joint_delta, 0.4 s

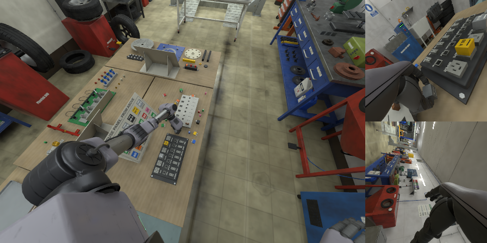R joints -11 52 135 154 46 -163, 509 -376 1269, 72 -62 -30, 67 53 52, 96, tips 15 -12 123, 26 105 124, 5 106 125, -16 106 122, -40 102 103. L joints 19 26 51 64 -81 -105, 422 401 865, 0 -3 -100, -18 98 -3, 12, tips 14 -26 124, 22 -63 126, 5 -44 69, -11 -40 61, -27 -38 56. Torso joints 667. Base. Camera 201 51 1763, 31 38 -87, 78 -63 0

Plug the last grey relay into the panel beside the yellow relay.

Rr500500500 L456524618523471573488t503487497i499512496m500500496r500499496l500499497
